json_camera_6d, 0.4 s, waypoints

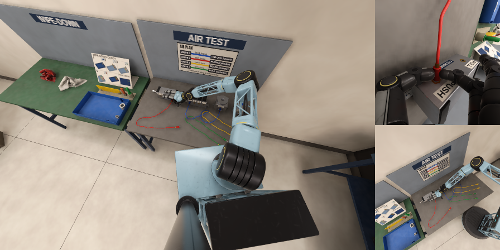R -155 -249 1299, -69 6 73, -65 -49 -58, 7, tips 0 -18 157, 30 94 176, 0 13 160, -30 95 176. Camera 1093, 0 -45 -89
{"arm": {"position": [-0.155, -0.249, 1.299], "rotation": [-0.320, 0.873, -0.369, -0.654, -0.485, -0.580], "gripper": 0.007, "thumb": [0.000, -0.018, 0.157], "index": [0.030, 0.094, 0.176], "middle": [0.000, 0.013, 0.160], "ring": [-0.030, 0.095, 0.176]}}

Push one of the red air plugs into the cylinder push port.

{"arm": {"position": [-0.151, -0.253, 1.302], "rotation": [-0.269, 0.876, -0.400, -0.654, -0.472, -0.592], "gripper": 0.000, "thumb": [0.000, -0.004, 0.148], "index": [0.030, 0.094, 0.176], "middle": [0.000, -0.011, 0.143], "ring": [-0.030, 0.094, 0.177]}}
